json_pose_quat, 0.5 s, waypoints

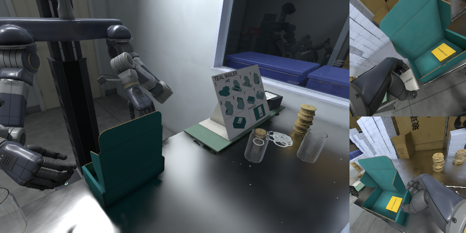R 552 -219 910, -6 79 -61, 100 7 -1, 42, tips 15 18 124, 21 75 125, 4 75 125, -13 76 121, -28 78 109. L 467 62 886, 0 0 -100, -100 -3 0, 64, tips 15 -7 124, 21 -85 125, 4 -86 125, -13 -86 122, -28 -81 109. Base. Camera 1018 -271 1275, -63 60 -49, 67 74 5
{"right": {"position": [0.552, -0.219, 0.910], "rotation": [0.325, -0.614, -0.656, -0.295], "gripper": 0.042, "thumb": [0.015, 0.018, 0.124], "index": [0.021, 0.075, 0.125], "middle": [0.004, 0.075, 0.125], "ring": [-0.013, 0.076, 0.121], "little": [-0.028, 0.078, 0.109]}, "left": {"position": [0.467, 0.062, 0.886], "rotation": [0.000, 0.716, -0.698, -0.001], "gripper": 0.064, "thumb": [0.015, -0.007, 0.124], "index": [0.021, -0.085, 0.125], "middle": [0.004, -0.086, 0.125], "ring": [-0.013, -0.086, 0.122], "little": [-0.028, -0.081, 0.109]}, "base": [0.000, 0.000, 0.000]}

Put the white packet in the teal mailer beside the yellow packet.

{"right": {"rotation": [0.325, -0.613, -0.656, -0.296], "thumb": [0.015, 0.017, 0.124], "index": [0.021, 0.076, 0.125], "ring": [-0.012, 0.075, 0.121], "little": [-0.028, 0.079, 0.109]}, "left": {"position": [0.523, -0.023, 0.867], "rotation": [0.001, 0.721, -0.693, -0.003], "gripper": 0.049, "thumb": [0.015, -0.016, 0.124], "index": [0.021, -0.079, 0.125], "middle": [0.004, -0.084, 0.125], "ring": [-0.012, -0.085, 0.122]}}
